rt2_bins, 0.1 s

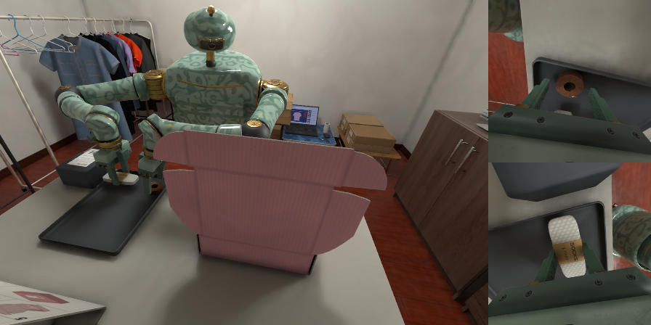R 463 -241 793, 0 0 -100, -100 -1 0, 46. L 460 -118 787, 0 -20 -98, 100 1 0, 74. Base. Camera 991 282 1266, -83 -14 -54, -19 98 4

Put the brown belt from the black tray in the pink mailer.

0 128 128 128 128 128 128 161 128 127 124 128 128 128 83 128 128 128
